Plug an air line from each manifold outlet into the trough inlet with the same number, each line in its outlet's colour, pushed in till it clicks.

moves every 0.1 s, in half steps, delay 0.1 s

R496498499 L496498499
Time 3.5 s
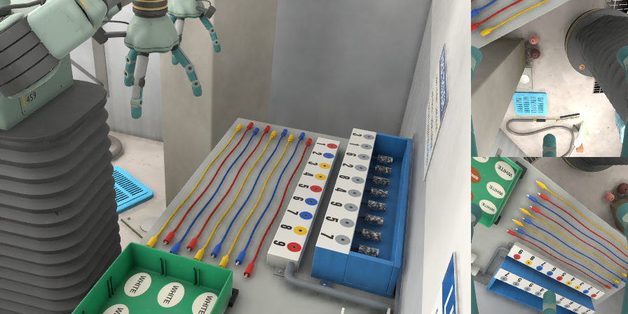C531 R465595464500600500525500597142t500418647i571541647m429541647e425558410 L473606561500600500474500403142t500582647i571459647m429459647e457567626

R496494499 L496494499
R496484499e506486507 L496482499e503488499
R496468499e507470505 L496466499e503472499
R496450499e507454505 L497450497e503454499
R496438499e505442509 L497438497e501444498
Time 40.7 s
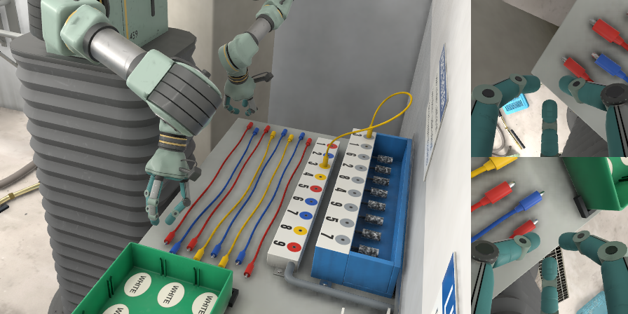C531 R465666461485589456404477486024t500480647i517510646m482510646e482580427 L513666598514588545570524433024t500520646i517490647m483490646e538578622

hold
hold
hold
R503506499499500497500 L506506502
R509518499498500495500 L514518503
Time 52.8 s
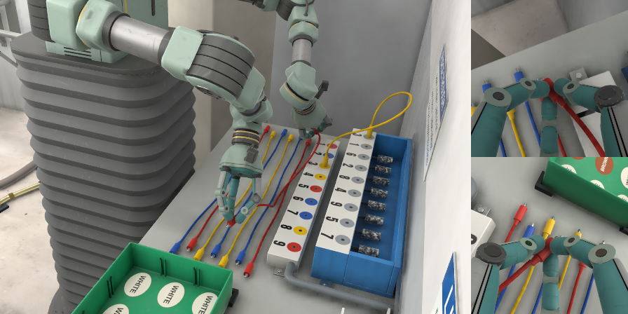C531 R509659452491572431407518531010t500486647i508505645m488509647e495572442 L565666569534575557594478472010t500514646i508496644m487492646e543579592

R550538466495490481500
R533532476496494488500i501501501m502496499
R516522487498496493500t500502499m501496499 L496498499501500498500
Ri502501501 L497498501
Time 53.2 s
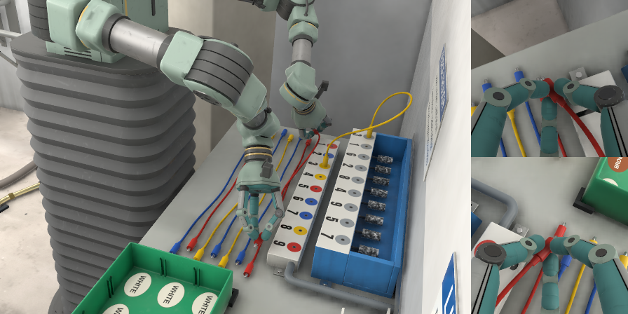C531 R519666446502570429408529526010t500486647i509505645m487509647e494576442 L565666568534575557594478472010t500514646i508496644m487492646e543579591

Rm501497499 L497498501
hold
Rt500502499
hold
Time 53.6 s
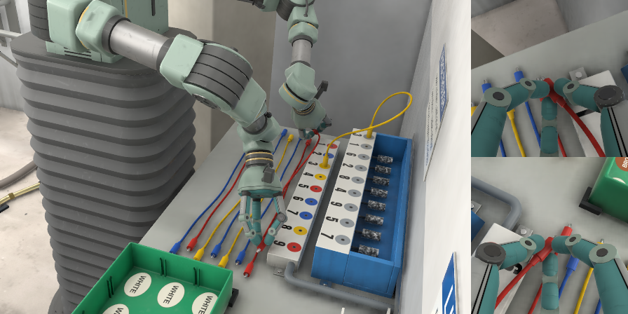C531 R519666446503570429408530525012t500485647i510506646m487508647e494576442 L565666568535575557593477472010t500514646i508496644m487492646e543579591

R500502500 L501502498t500497499i501499500m503504498
R505506498499500497500 L505508498m502504499
R510514497 L509516495
R513518494m502497498 L512520496
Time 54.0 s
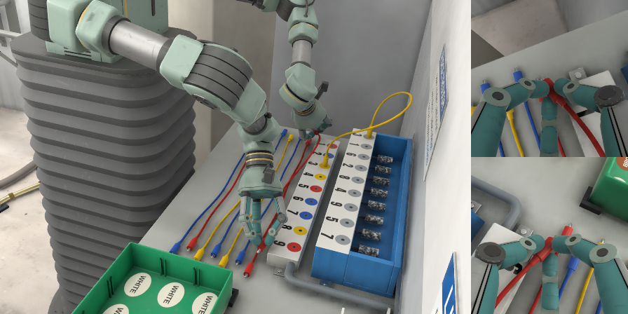C531 R520667446503570429408530525012t500485647i510506646m487508647e494577443 L566667568535575557593478472011t500514646i509495644m487492647e543581591

R513518494 L512520496500502500500
R512516496t500503499i499500500 L510518495m503503498
R510512497m501496499 L509514495
Lt500498500
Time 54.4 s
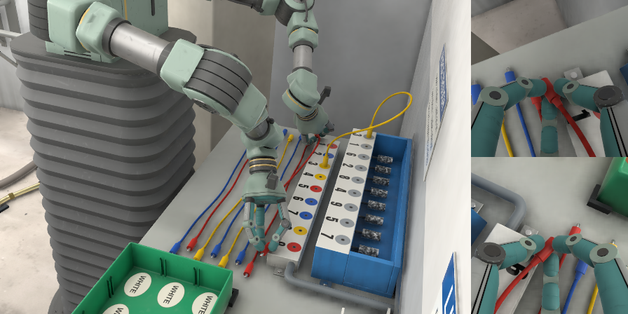C531 R522670445503570428408531525012t500485647i512507646m489509646e494580444 L567670568535574557593478472012t500513646i512492646m487493646e542583589

R500496500m500496500 L499494497t500499500i496503499m503501499
R490482505i496496497m501499499 L488482502
R482472508i496497498m503500499 L483474504
R477470508i498498499 L480468507
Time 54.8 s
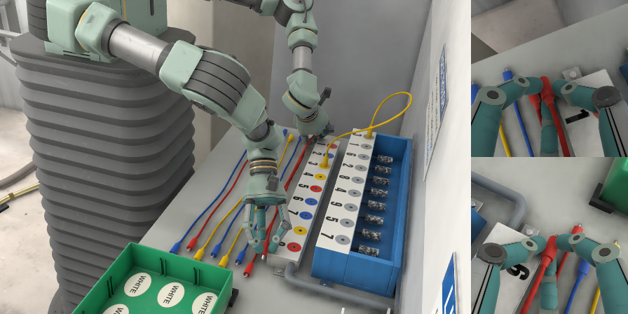C531 R522670445504570428408531525012t500487646i513507647m487506647e494579443 L567669568535574557593478471012t500512646i513492647m488493646e543582590

R481476505i498500500m504499499 L483476506i497502498
Rm504498498
Ri497500499
Rm502498499
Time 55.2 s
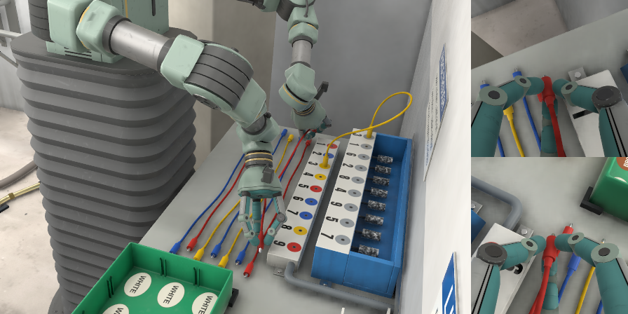C531 R519666446504570428408531525012t500487646i513508647m488507646e494576442 L565666568535575556593477471012t500512646i513492647m488493646e543579591

R500498500i498500499
Rt500500499
Rm502499499
hold
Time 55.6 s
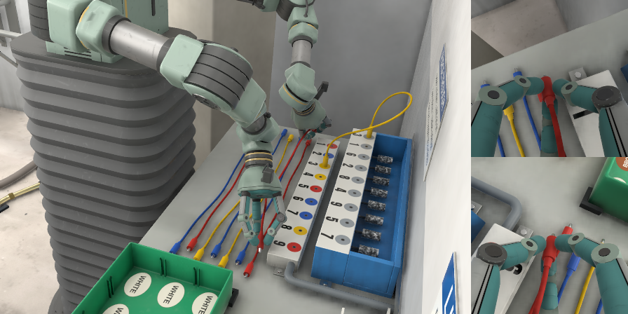C531 R519667446504570428408531525012t500487646i513508647m487506647e494576442 L565666568535575557593478472012t500512646i513492647m488493646e543579591

Rt500501500m503498498
hold
hold
Ri498499499
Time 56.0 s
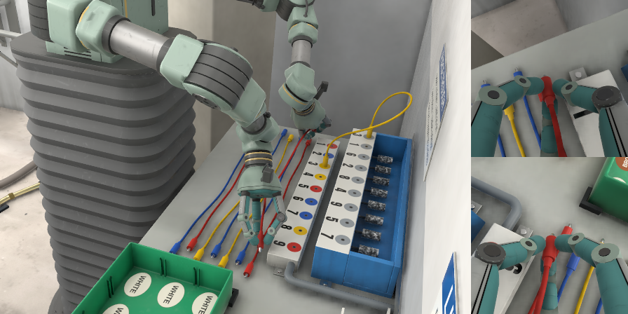C531 R519666446504570428408531525012t500486646i513508647m488506646e494576442 L565666568535575557593478472012t500512646i513492647m488493646e543579591

hold
hold
Rt500502499
hold
